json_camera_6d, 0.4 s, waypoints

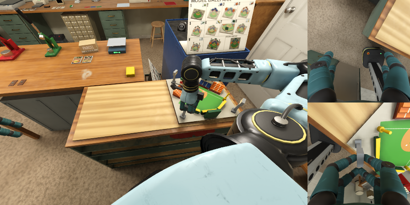R 171 31 545, 20 66 73, 60 -67 44, 8, tips 19 -10 130, 19 15 130, -19 5 130, -19 -5 130. L -480 111 332, 0 61 79, 85 -42 32, 112, tips 19 66 131, 19 -66 131, -19 -66 131, -19 66 131. Base. Head -32 53. Camera 580, 0 -61 -80
{"right": {"position": [0.171, 0.031, 0.545], "rotation": [-0.775, -0.348, 0.527, 0.600, -0.667, 0.442], "gripper": 0.008, "thumb": [0.019, -0.010, 0.130], "index": [0.019, 0.015, 0.130], "middle": [-0.019, 0.005, 0.130], "ring": [-0.019, -0.005, 0.130]}, "left": {"position": [-0.480, 0.111, 0.332], "rotation": [-0.531, -0.674, 0.514, 0.848, -0.422, 0.322], "gripper": 0.112, "thumb": [0.019, 0.066, 0.131], "index": [0.019, -0.066, 0.131], "middle": [-0.019, -0.066, 0.131], "ring": [-0.019, 0.066, 0.131]}, "base": [0.000, 0.000, 0.000], "head": [-0.560, 0.918]}

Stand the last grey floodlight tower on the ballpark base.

{"right": {"position": [0.171, 0.035, 0.550], "rotation": [-0.776, -0.349, 0.526, 0.600, -0.668, 0.442], "gripper": 0.000, "thumb": [0.019, -0.007, 0.128], "index": [0.019, 0.009, 0.128], "middle": [-0.019, 0.001, 0.127], "ring": [-0.019, 0.000, 0.128]}, "left": {"position": [-0.480, 0.111, 0.332], "rotation": [-0.531, -0.673, 0.515, 0.848, -0.422, 0.321], "gripper": 0.112, "thumb": [0.019, 0.066, 0.131], "index": [0.019, -0.066, 0.131], "middle": [-0.019, -0.066, 0.131], "ring": [-0.019, 0.066, 0.131]}, "base": [0.000, 0.000, 0.000], "head": [-0.558, 0.919]}
